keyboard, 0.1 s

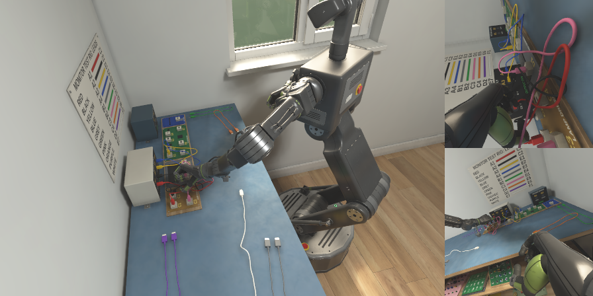R 214 765 1179, -13 50 -86, -99 0 15, 9, tips 18 30 106, 18 64 108, 7 43 74, -10 40 66, -21 39 59. L -262 834 756, -75 51 -42, 52 6 -85, 15, tips 17 -25 106, 18 -67 108, 6 -43 74, -10 -40 66, -22 -39 59. Base. Camera 898, -6 65 76, 100 9 0

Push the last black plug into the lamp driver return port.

L> d20 r15 w7 z2 thumb 0 -2 0
